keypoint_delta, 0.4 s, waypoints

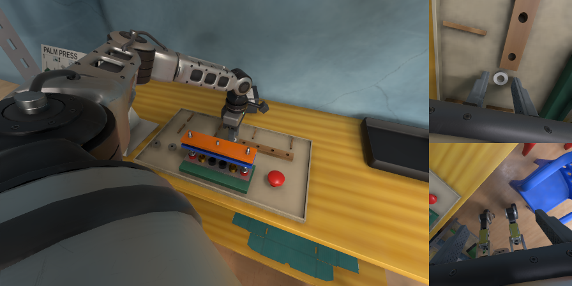R 337 177 58, 0 100 0, 60 0 -80, 110. L 68 477 518, 0 100 0, -39 0 -92, 38. Base. Head 53 45. Camera 508, 0 70 71, 100 0 0

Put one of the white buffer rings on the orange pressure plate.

R500500500 L500507500500500500500500500 B500500500
